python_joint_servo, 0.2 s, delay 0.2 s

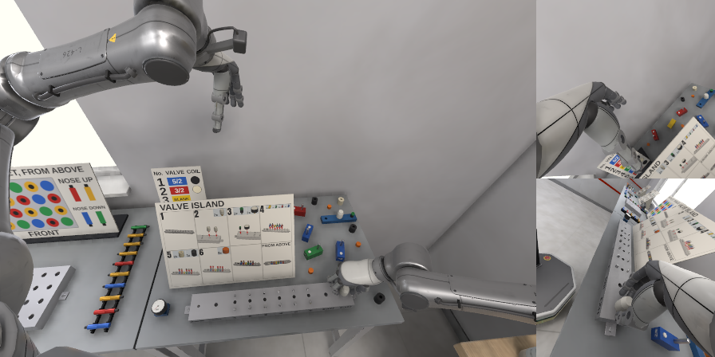R joints 45 62 -89 121 61 -28 -18, 431 -171 56, 2 0 -100, 4 100 0, 31, tips 15 27 134, 26 74 136, 7 74 135, -11 44 71. L joints 78 66 -46 133 73 -99 79, 571 183 539, 0 0 -100, -100 0 0, 104, tips 9 10 133, 25 -112 135, 6 -113 135, -11 -113 131. Torso joints 915. Base. Head 11 43. Camera 137 14 769, 72 13 -69, 18 -98 0
right.servo_j([0.784, 1.090, -1.550, 2.117, 1.059, -0.486, -0.313])
right.gripper.move(0.031)
right.move_thumb(0.015, 0.027, 0.134)
right.move_index(0.026, 0.074, 0.136)
right.move_middle(0.007, 0.074, 0.135)
right.move_ring(-0.011, 0.044, 0.071)
left.servo_j([1.364, 1.149, -0.798, 2.320, 1.277, -1.731, 1.384])
left.gripper.move(0.104)
left.move_thumb(0.009, 0.010, 0.133)
left.move_index(0.025, -0.112, 0.135)
left.move_middle(0.006, -0.113, 0.135)
left.move_ring(-0.011, -0.113, 0.131)
torso.move(0.915)
base.move(0.000, 0.000, 0.000)
head.move(0.184, 0.753)

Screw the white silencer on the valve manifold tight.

right.servo_j([1.065, 0.938, -1.642, 1.919, 1.858, -0.845, -1.430])
right.move_ring(-0.011, 0.044, 0.070)
left.servo_j([1.364, 1.150, -0.795, 2.321, 1.280, -1.731, 1.385])
